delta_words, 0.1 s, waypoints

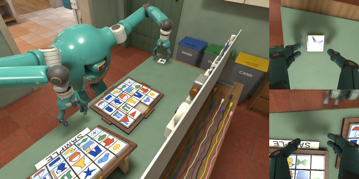R -255 571 431, 0 100 0, 61 0 79, 73, tips 0 -46 146, 12 44 147, -12 45 147. L 204 601 994, -1 100 -1, 86 0 -51, 73, tips 0 46 145, 12 -45 147, -12 -45 147. Base. Camera 657, 1 68 73, 100 -2 0

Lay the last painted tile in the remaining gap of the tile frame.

R right 0 tipaway 0 open 1t500500500i500500500m500500500 L right 6 down 7 away 12 ccw 3 open 1t500499500i500500500m500500500 B500500500
